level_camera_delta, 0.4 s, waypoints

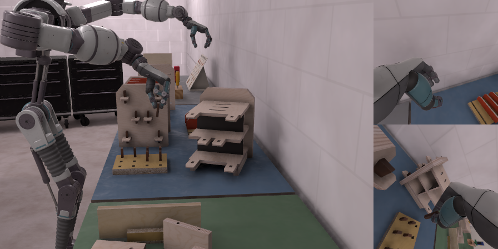R -118 325 1496, -1 89 -45, 99 -5 -11, 0, tips 21 46 153, 24 70 155, 9 56 78. L 84 149 2379, 3 88 -47, -100 1 -5, 42, tips 21 -27 153, 34 -89 154, 9 -89 154. Base. Camera 565, 0 26 96, 100 1 0

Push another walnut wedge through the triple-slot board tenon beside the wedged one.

R570470580499501501500t502514496i502486495m500500500 L501501501500500500499t500500500i500500500m500500501 B500500500
